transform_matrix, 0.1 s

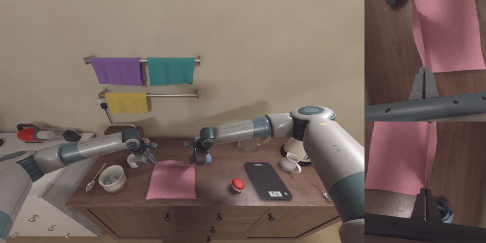R 597 -55 196, 21 22 -95, 98 1 22, 4. L 591 166 194, 22 -22 -95, -97 0 -23, 3. Base. Head 0 35. Camera 145 1 804, 82 0 -58, 0 -100 0
right matrix: -0.055 0.975 0.214 0.597 0.974 0.006 0.225 -0.055 0.218 0.221 -0.951 0.196; gripper: 0.004
left matrix: -0.049 -0.974 0.221 0.591 -0.975 -0.002 -0.224 0.166 0.218 -0.226 -0.949 0.194; gripper: 0.003
base: 0.000 0.000 0.000
head: 0.000 0.610

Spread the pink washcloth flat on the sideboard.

right matrix: -0.069 0.960 0.270 0.575 0.971 0.002 0.241 -0.056 0.231 0.279 -0.932 0.203; gripper: 0.005
left matrix: -0.062 -0.959 0.277 0.568 -0.973 -0.004 -0.232 0.167 0.224 -0.284 -0.932 0.201; gripper: 0.004
head: -0.002 0.610
